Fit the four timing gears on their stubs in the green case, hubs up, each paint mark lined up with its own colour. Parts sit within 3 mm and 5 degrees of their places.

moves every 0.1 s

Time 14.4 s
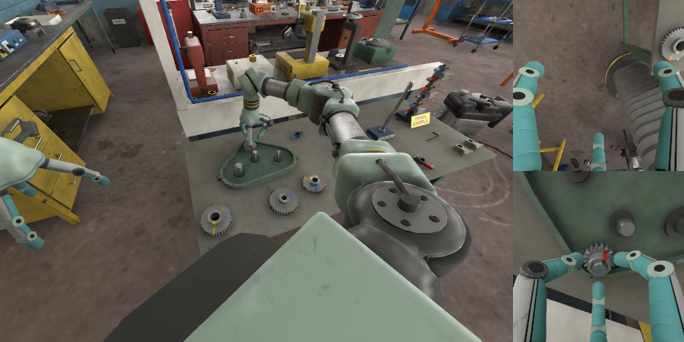C550 R499629407500600501405500467046t500469647i527516646m473516647e550565360 L402582300500600500575500566142t500582647i571459647m429459647e377528234 E459550

R551478460499506500500i503502500
R559489454499510500500t500496500
R561495451499513500500
R562497451499514500500
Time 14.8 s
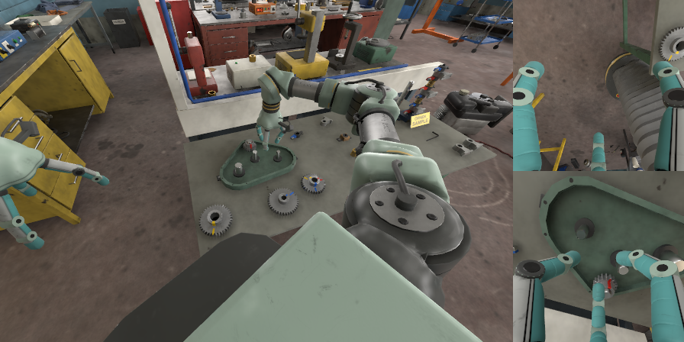C550 R516625394500600500403500478053t500465647i530518646m470517647e572562355 L401582300500600500575500566142t500582647i571459647m429459647e376528234 E459550

R561498451499515500500
R561498451499515500500
R562498451500516500500
R562499451500516500500
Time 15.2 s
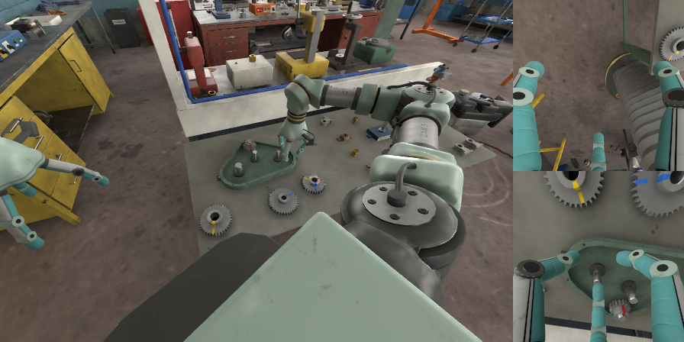C550 R536625379500600501400500494054t500465647i530518646m470517647e593558344 L401582300500600500575500566142t500582647i571459647m429459647e376528234 E459550

R562500451500516500500
R559507453499515500500
R553513457499513500500
R538520468499510500500
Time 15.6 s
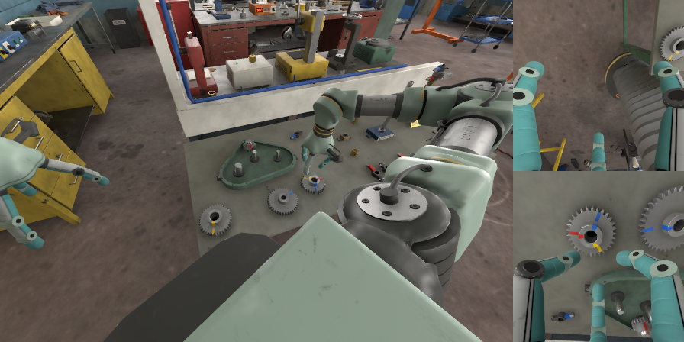C550 R554628365500600500401500510054t500465647i530518646m470517647e609549329 L401582301500600500575500566142t500582647i571459647m429459647e376529235 E459550

R524522480499507500500
R511517490
R504509496500502500500
hold
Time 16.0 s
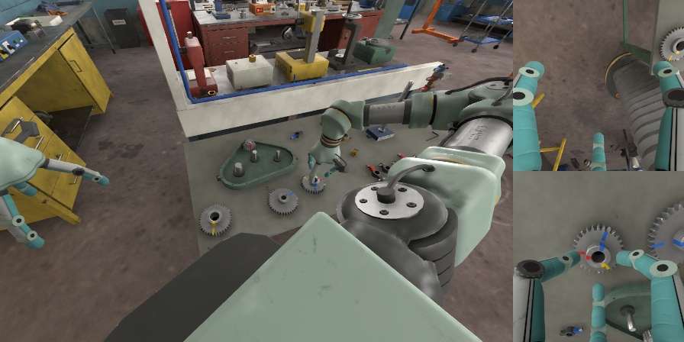C550 R558634362499600500401499515054t500465647i530518646m470517647e612546326 L401582301500600500575500566142t500582647i571459647m429459647e376529235 E459550

hold
hold
hold
R500504499t500502500i498499500m503498500
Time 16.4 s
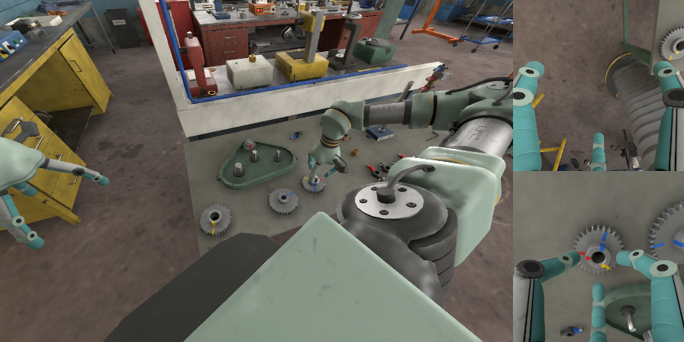C550 R558634362499600500401499515054t500465647i530518646m470517647e612546326 L401582301500600500575500566142t500582647i571459647m429459647e376529235 E459550

R500510499t500506499i493496499m508495498
R500518499t500502499i498498499m503498499
R500523499t500499500i501500500m498501500
R500523499
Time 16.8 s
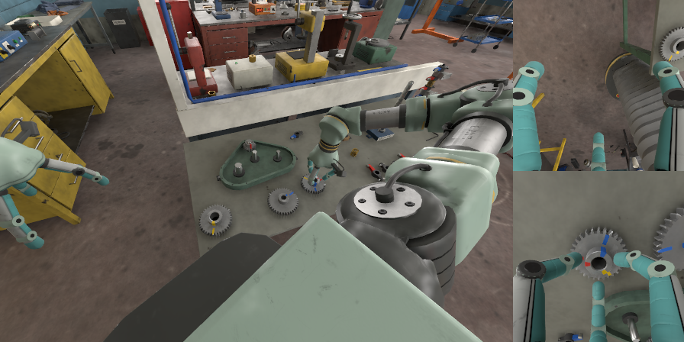C550 R558639362499600500401500515048t500467646i528516646m473516646e611548327 L401582301500600500575500566142t500582647i571459647m429459647e376529235 E459550

R500519499t500503501i498499501m502499501
R500511499t500511501i492495501m507496501
Rt500503499i496498499m504498499
Rt500511496i485492494m515491494
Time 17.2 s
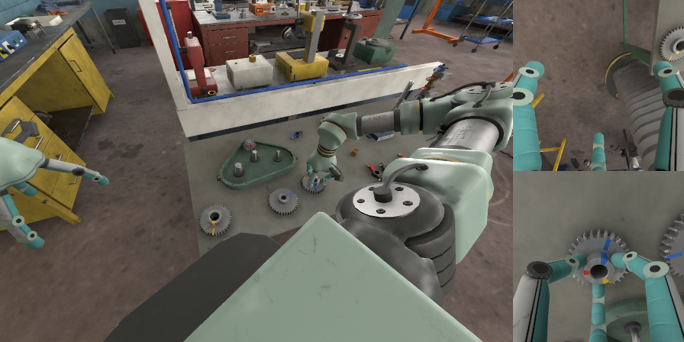C550 R558644362499600500401499515038t500473646i524513646m476514646e610549329 L401582301500600500575500566142t500582647i571459647m429459647e376529235 E459550

Rt500517492i477487488m524486488
Rt500522490i472484483m529484483
Ri472485484
R501491499
R500482499500499499500
R497466500500495500500t500520491
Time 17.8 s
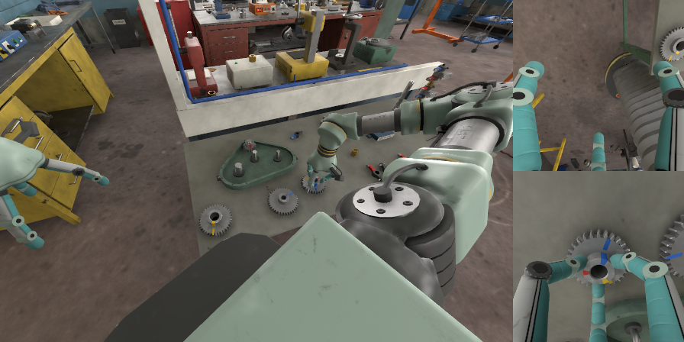C550 R558643362500600500401500515034t500476645i522512646m478513646e610549328 L401582301500600500575500566142t500582647i571459647m429459647e376528234 E459550

R492451503500490500500
R480443509501480500500
R468445515500472500500
R454459523500463500500
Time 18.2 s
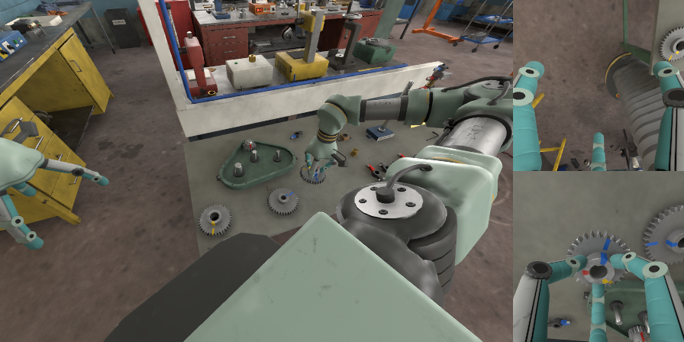C550 R553628364500600500400500498034t500476645i522512646m478513646e610547328 L401582300500600500575500566142t500582647i571459647m429459647e376529234 E459550

R446473528500459500500
R441486531500456500500e454528545
R439492532500455500500e448526544
R438494531501454500500e443522542
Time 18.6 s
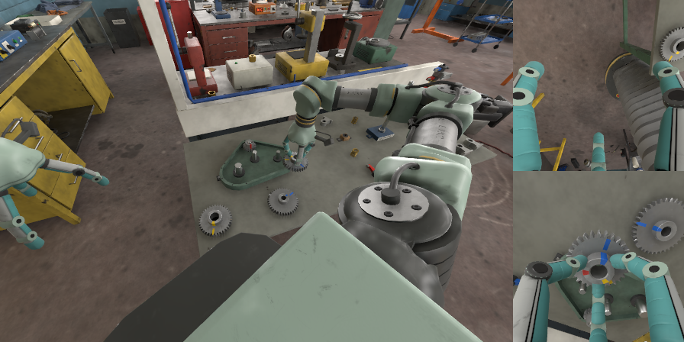C550 R536623374500600499411500454034t500476645i522512646m478513646e598556340 L401582300500600500575500566142t500582647i571459647m429459647e376529234 E459550

R438495531501454500500e440518539
R438496531501454501500e437513536
R438496531501455501500e436509532
R441498530501457501500e436506528
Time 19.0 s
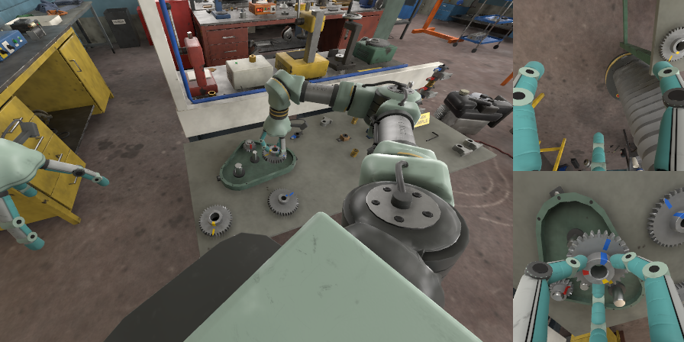C550 R517623384500600499444499417034t500476645i522512646m478513646e580561352 L401583300500600500575500566142t500582647i571459647m429459647e376529234 E459550

R446500527501462500500e439504523
R458504521501471500500e451504516
R471507514501480500500e465503510
R485505507501489500500
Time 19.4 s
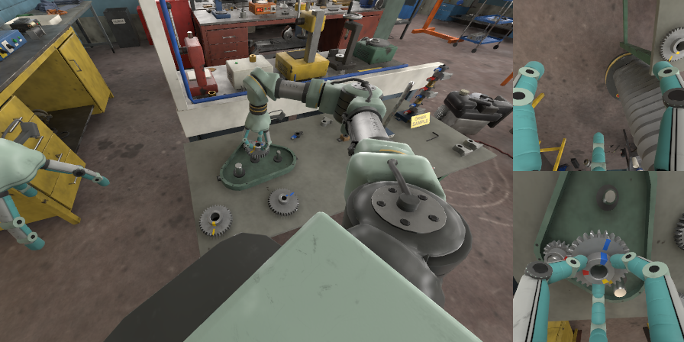C550 R502626392500600499477499403034t500476645i522512646m478513646e564562357 L402583300500600500575500566142t500582647i571459647m429459647e377529234 E459550

hold
R498497499
hold
hold
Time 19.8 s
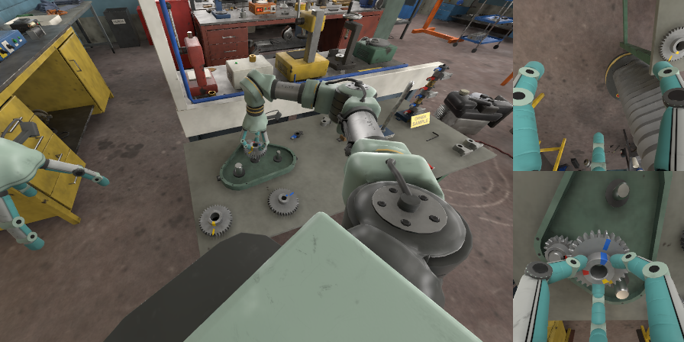C550 R501627393500600500481500402034t500476645i522512646m478513646e562563358 L402582300500600500575500566142t500582647i571459647m429459647e376528234 E459550

hold
hold
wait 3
R500496498
R500499498
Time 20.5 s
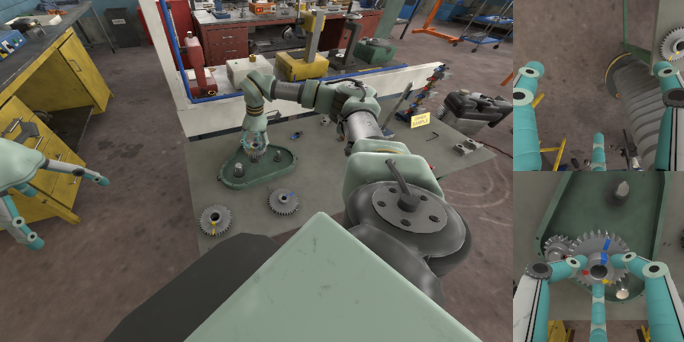C550 R501627393500600500481500402034t500476645i522512646m478513646e562563358 L402582300500600500575500566142t500582647i571459647m429459647e377529234 E459550

R499504498
R499509498
R499513498
R500515498
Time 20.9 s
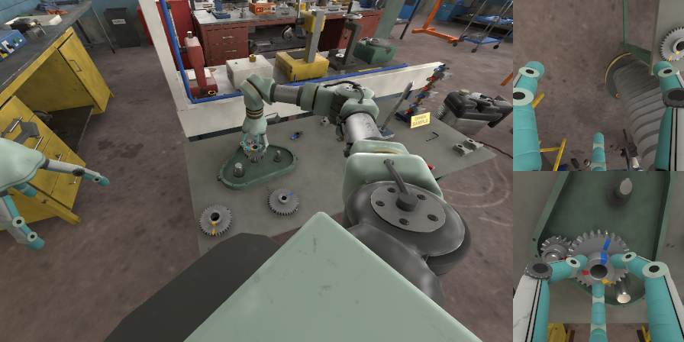C550 R500630393500600500481500402034t500476645i522512646m478513646e561564358 L401582300500600500575500566142t500582647i571459647m429459647e377529234 E459550

R500516498
R500515498
R500513498
R500510498t500520490i472486484m529486483
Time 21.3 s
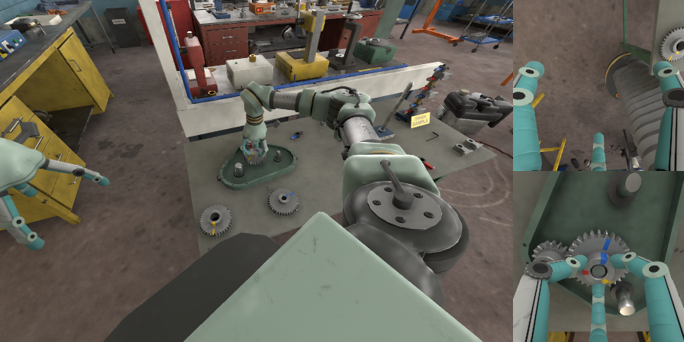C550 R500637393500600500481500402034t500476645i522512646m478513646e561567357 L402582300500600500575500566142t500582647i571459647m429459647e377529234 E459550

R500505498
hold
hold
hold
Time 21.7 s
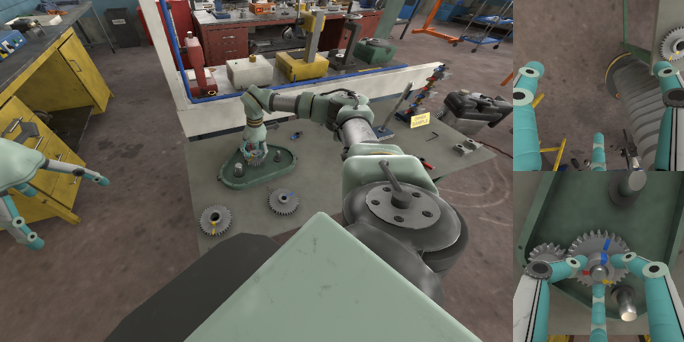C550 R500639393500600500481500402034t500476645i522512646m478513646e561568358 L401582300500600500575500566142t500582647i571459647m429459647e377529234 E459550

hold
R501499498t500510496i485492493m515492493
R501497498t500500501i499500500m501500500
R501496498t500499500i501501500m499501500
R500494498t500498500i502501500m498501500
R500488498t500497499i503502500m498502500
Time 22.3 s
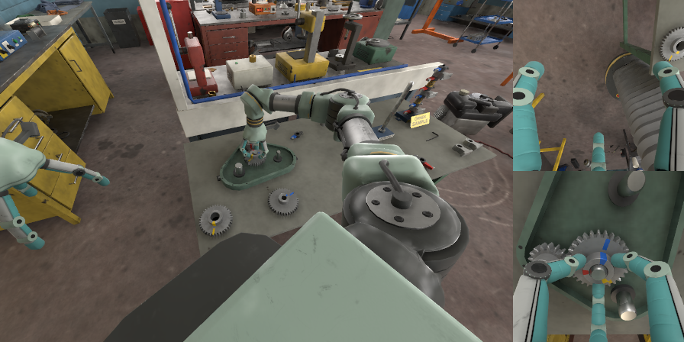C550 R500638393500600500481500402039t500473646i524513646m475514646e561568358 L402582300500600500575500566142t500582647i571459647m429459647e377529234 E459550

R499479496t500494500i505503500m495503500
R494468486t500493500i505503500
R488463473500499500500m496502500
R480468456t500494500i506504500m494503500
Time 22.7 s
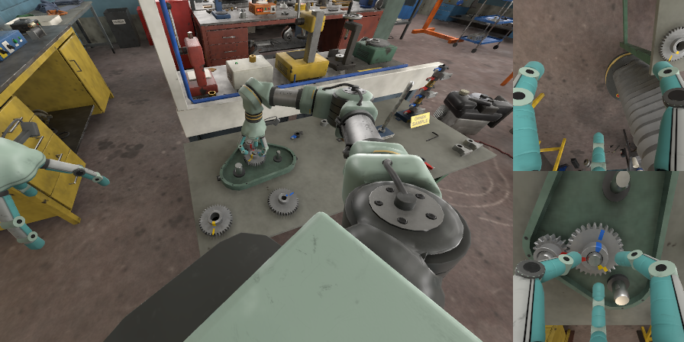C550 R499630390500600500481500402051t500466646i529516646m471517646e562565358 L401582300500600500575500566142t500582647i571459647m429459647e377529234 E459550

R474479443500498500500
R470489434500497500500
R468495431499495500500
R469498430499494500500
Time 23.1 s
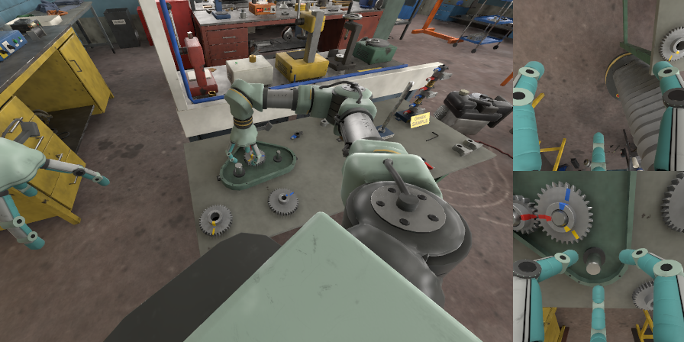C550 R490625372500600501484501401061t500462646i534520646m466519646e559564359 L401582300500600500575500566142t500582647i571459647m429459647e377529235 E459550

R468498430499494500500
R469499431500494500500
R468498430500494500500
R468499430500494500500
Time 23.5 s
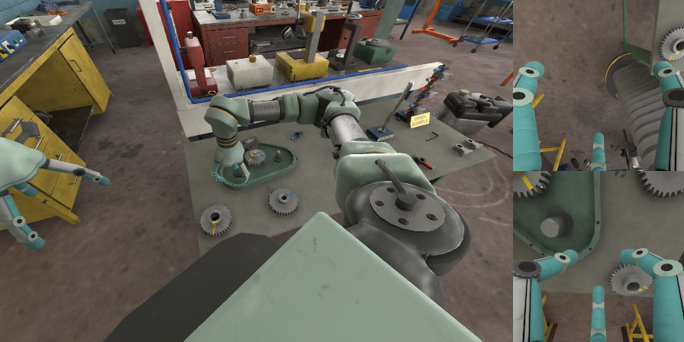C550 R480625351500600500491500400062t500462646i534520646m466519646e550567360 L402582301500600500575500566142t500582647i571459647m429459647e377529235 E459550

R468501431499495500500
R470507435499495500500
R473515441499495500500
R481521456
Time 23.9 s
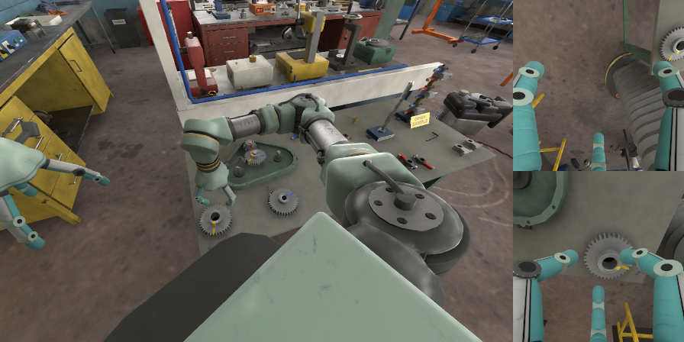C550 R470627330500600500496500400062t500462646i534520646m466519646e534572359 L402582301500600500575500566142t500582647i571459647m429459647e377529235 E459550

R489522472500497500500
R496516487
R499509495
hold
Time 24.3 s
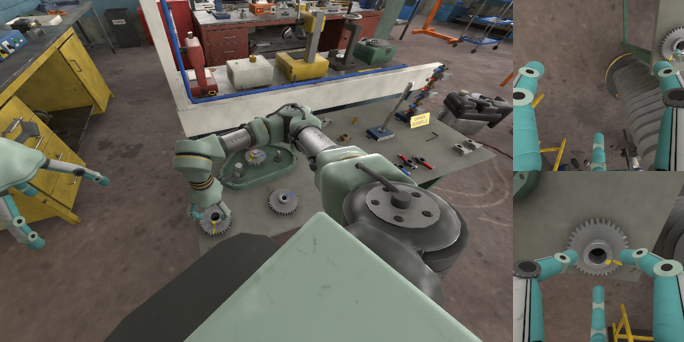C550 R467633323501600500499500400062t500462646i534520646m466519646e528577358 L402582301500600500575500566142t500582647i571459647m429459647e377529235 E459550

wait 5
R501499500
hold
hold
R501504500t500501500i498499500m503499500
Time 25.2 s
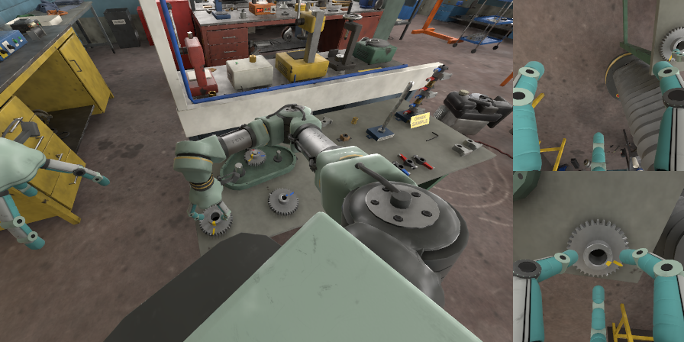C550 R467634323500600500499500400062t500462646i534520646m466519646e528577358 L402582301500600500575500566142t500582647i571459647m429459647e377529235 E459550

R501510501t500506499i491495498m509495498
R501518501t500502500i497498500m504498499
R500523501t500499501i501501501m498501501
R500523500
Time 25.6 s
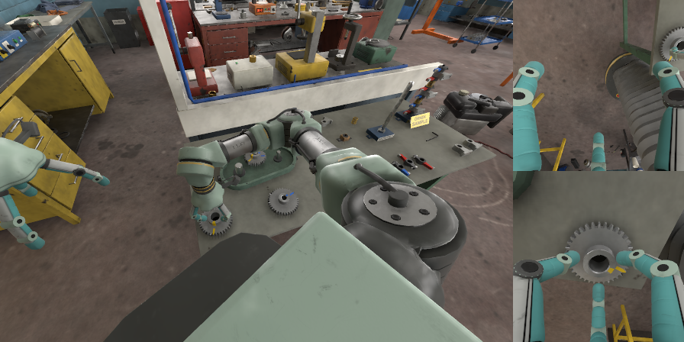C550 R467640324500600500499500400056t500463646i531518646m469518646e529580357 L402582301500600500575500566142t500582647i571459647m429459647e377529235 E459550

R500520499t500503501i497498501m502499501
R501513499t500510500
Rt500505500m505497500
Rt500506500i495497500m505497500
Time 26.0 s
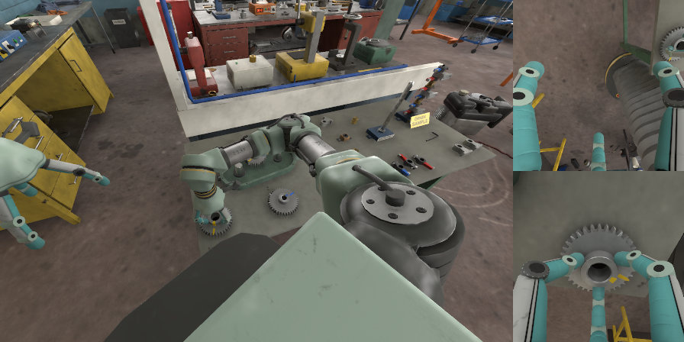C550 R467644324500600500499500400047t500470647i528516647m472516647e530583356 L402582301500600500575500566142t500582647i571459647m429459647e377529235 E459550

Rt500504499i495497498m505497498
Rt500513495i484491493m516490493
R501498499t500521491i474485487m526485487
R500494499t500521490i473485485m528484485
R500489499500499500500t500521490i473484485m528484485
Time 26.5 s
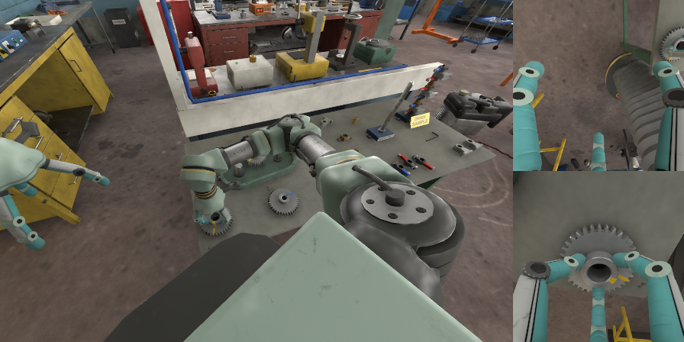C550 R468644324500600500499500400042t500473646i525515646m473515646e530583356 L402582301500600500575500566142t500582647i571459647m429459647e377529235 E459550

R500479499500495500500
R500469500500489501500
R501459504500480501500m528484485
R503451509500470501500
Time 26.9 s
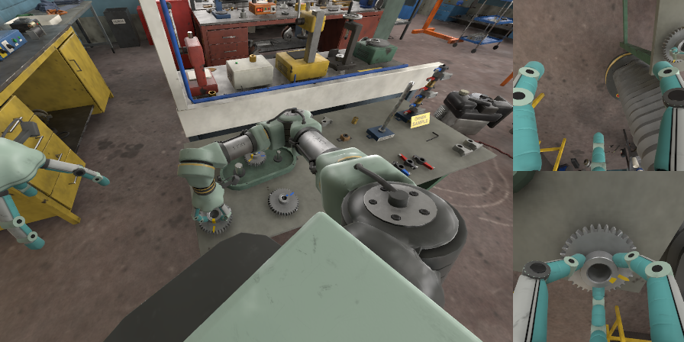C550 R468638324500600500509500400042t500473646i525514646m473515646e530578357 L402582300500600500575500566142t500582647i571459647m429459647e377528234 E459550

R507451518500459500500
R510456526500451500500
R513467535500446500500
R514477541500443500500
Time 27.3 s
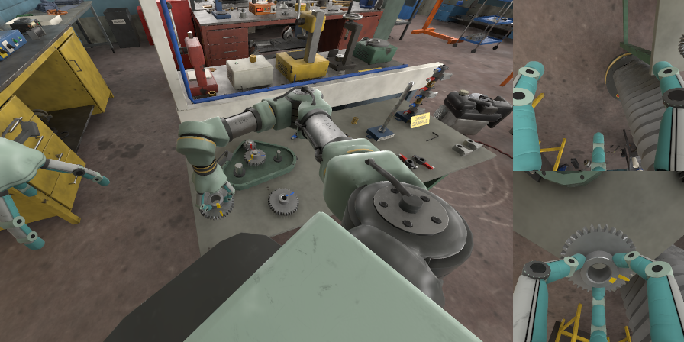C550 R470626331500600500554500416042t500473646i525514646m473516646e534565360 L402582300500600500575500566142t500582647i571459647m429459647e377528234 E459550

R515485545500442500500
R516491546500442500500
R517494546500442500500
R517495546500441501500
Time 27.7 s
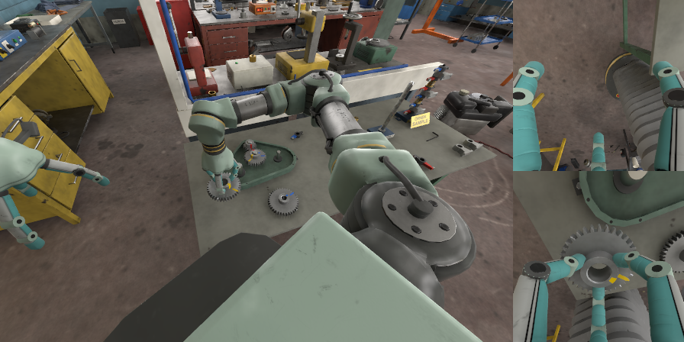C550 R475623346501600499593499463042t500473646i525514646m473516646e543556361 L402582300500600500575500566142t500582647i571459647m429459647e377528234 E459550

R516494546500441501500
R516494546501441501500
R516495546501442500500
R515496545501444500500
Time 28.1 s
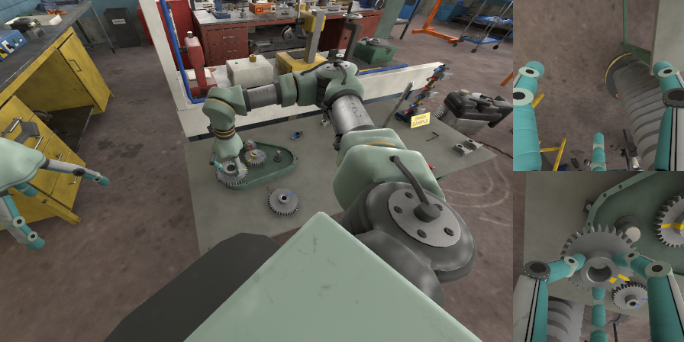C550 R480623361500600500597500526042t500473646i525514646m473516646e549552361 L402582300500600500575500566142t500582647i571459647m429459647e377528234 E459550

R514499540501450500500i473486485
R512501533500458500500
R509503523500469500500
R506504514500478500500
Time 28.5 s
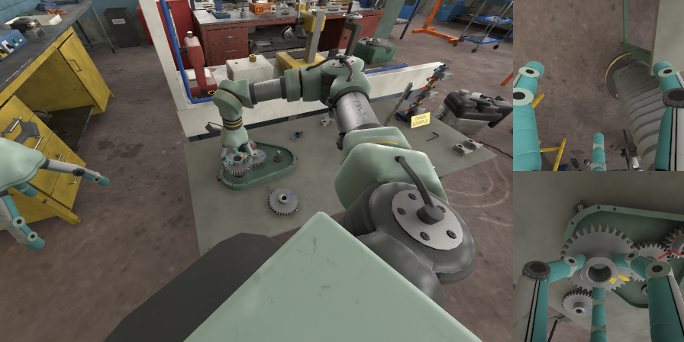C550 R484625373500600500573500568042t500473646i525515646m473516646e552550360 L402582300500600500575500566142t500582647i571459647m429459647e377528234 E459550

R503502507
R501499502501494500500
hold
hold
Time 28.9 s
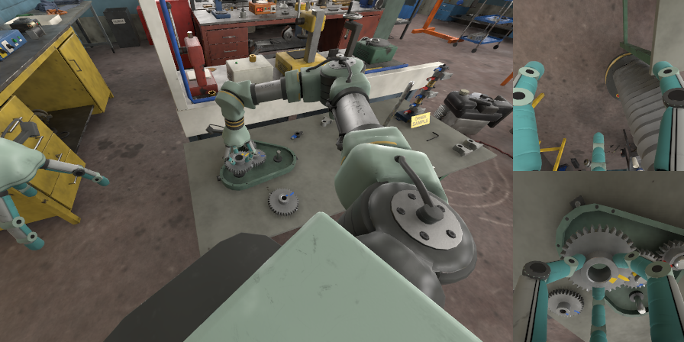C550 R485627375500600500565500576042t500473646i525515646m473515646e552550360 L402582300500600500575500566142t500582647i571459647m429459647e377528234 E459550

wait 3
R499494497
R499493496
hold
hold
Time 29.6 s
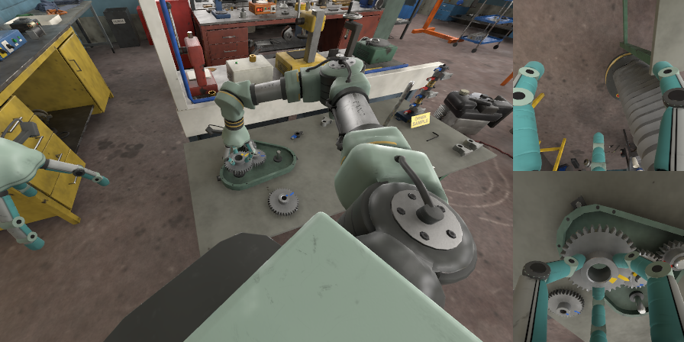C550 R484627374500600500565500576042t500473646i525515646m473515646e552550360 L402582300500600500575500566142t500582647i571459647m429459647e377528234 E459550

hold
hold
R499497498500500499500
R498499497
R498504497
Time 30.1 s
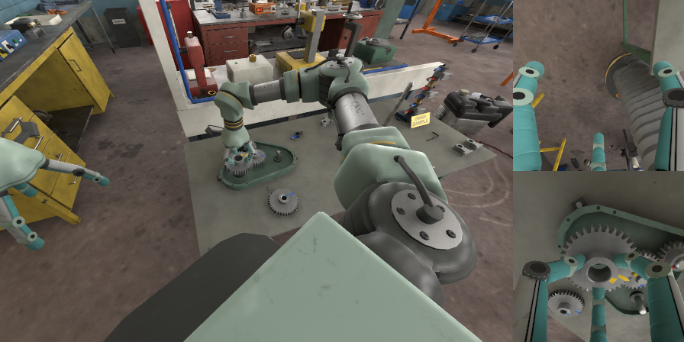C550 R484628374501600500565500576042t500473646i525515646m473515646e551550361 L402582300500600500575500566142t500582647i571459647m429459647e377528234 E459550

R499508497
R499512498
R500515498
R500517498t500521490i472485485m529484484
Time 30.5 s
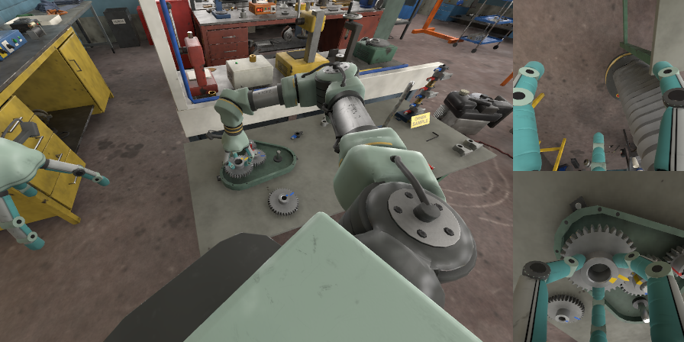C550 R484633374501600500565500576042t500473646i525515646m473515646e550553361 L402582300500600500575500566142t500582647i571459647m429459647e377528234 E459550

R500517499
R500514499
R501510499
hold
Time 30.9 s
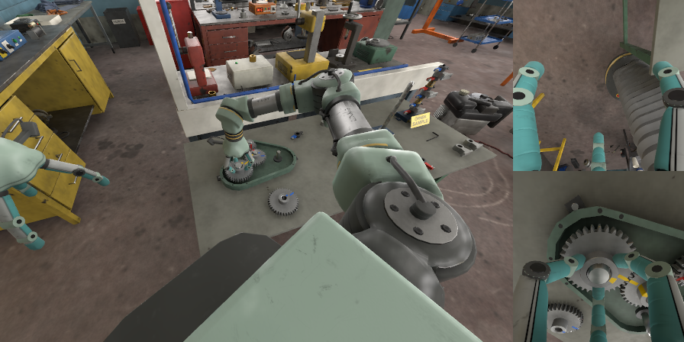C550 R484639374501600500565500576042t500473646i525515646m473515646e549556361 L402582300500600500575500566142t500582647i571459647m429459647e377528234 E459550

R501500499
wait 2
R500499498t500517493i478488489m523488489
R500497498t500506498i492496497m508496497
R501496498t500499500i501500500m499500500
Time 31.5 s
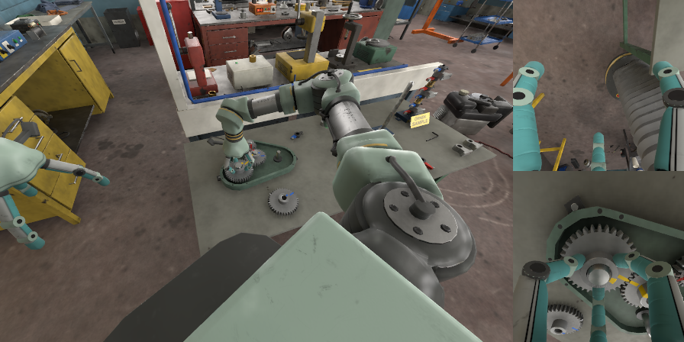C550 R484639375501600500565499576044t500472646i525515646m472516646e549557361 L402582300500600500575500566142t500582647i571459647m429459647e377529235 E459550

R501494499t500498500i502501500m498501500
R501487499t500497500i502501500m498501500
R502478497t500497500i503502500m497502500
R511468490t500491500i506503500m495503500
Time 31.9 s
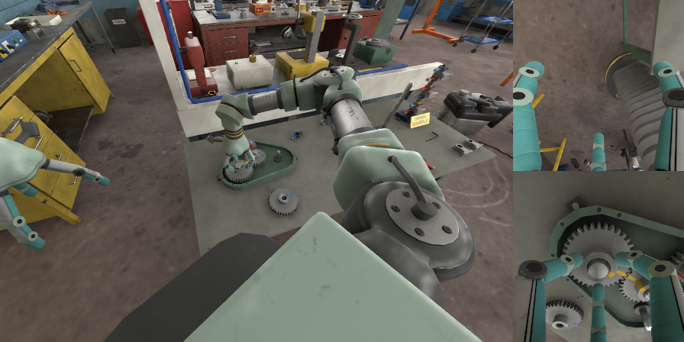C550 R484635374501600500565499576051t500468646i529517646m469517646e550555361 L402582300500600500575500566142t500582647i571459647m429459647e377529235 E459550

R523463481t500499500i501500500m502499500
R538468470500502500500i499499500
R550478461500504500500
R557489455500505500500
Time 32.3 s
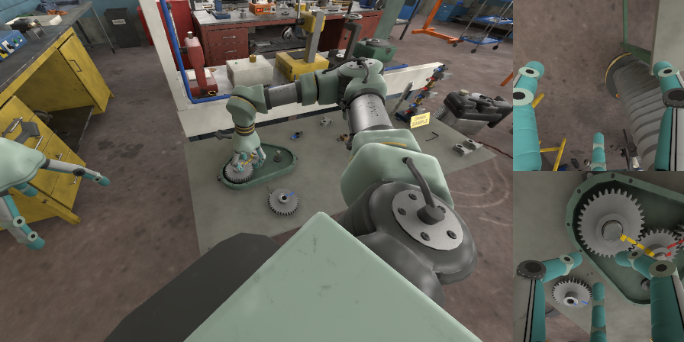C550 R496626366500600501567499574050t500467646i529517646m471516646e561550359 L402582300500600500575500566142t500582647i571459647m429459647e377529235 E459550

R560495453500507500500
R560498453500507500500
R560501453499508500500
R557507455499508500500
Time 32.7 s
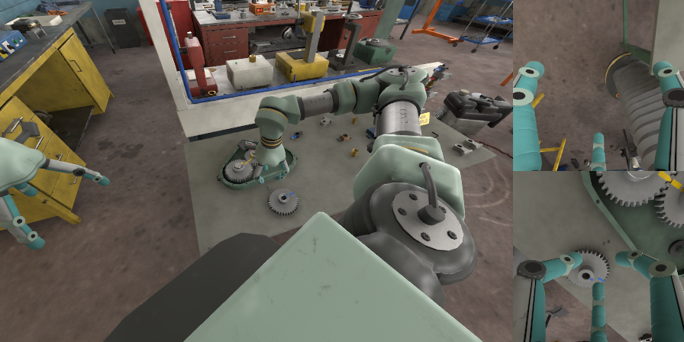C550 R514626351500600501572500569049t500467646i529516646m472516646e581551352 L401582301500600500575500566142t500582647i571459647m429459647e377529235 E459550

R551514459499507500500
R537520469500506500500
R523522480500504500500
R511517490
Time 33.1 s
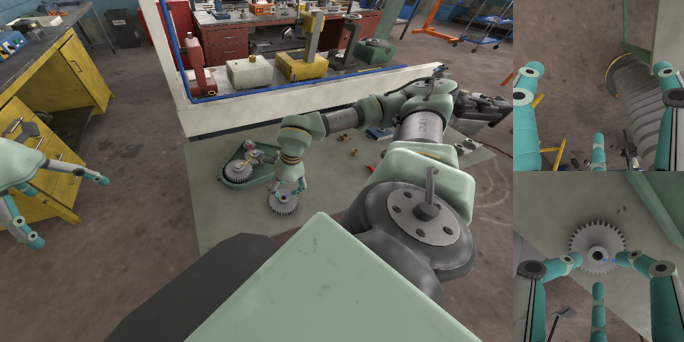C550 R526632342500600500577500564049t500467646i529516646m472516646e593554344 L401582301500600500575500566142t500582647i571459647m429459647e376529235 E459550

hold
hold
hold
hold
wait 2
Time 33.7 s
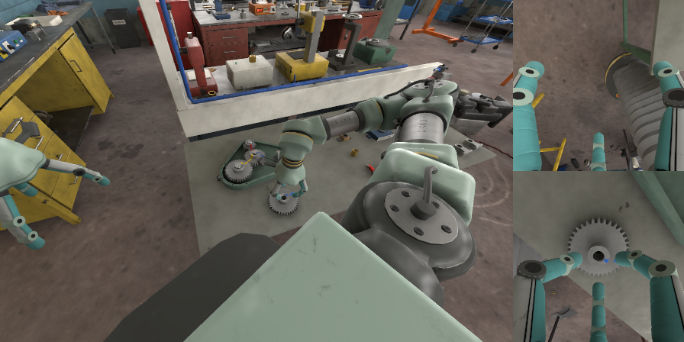C550 R527634342500600500577500564049t500467646i529516646m472516646e594555344 L401582301500600500575500566142t500582647i571459647m429459647e376529235 E459550

R499499500
hold
hold
R500499499
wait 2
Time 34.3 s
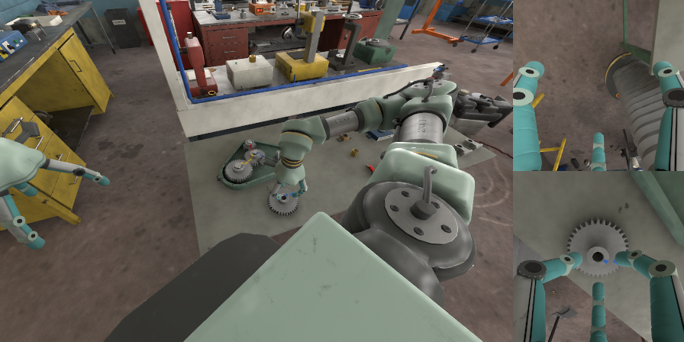C550 R526634342500600500577500564049t500467646i529516646m472516646e594555344 L401582301500600500575500566142t500582647i571459647m429459647e376529235 E459550

R500504498t500501500i498499500m502499500
R500509498t500506499i492495498m508495498
R500517498t500502500i497498499m503498499
R500523498t500499501i501501501m498501501
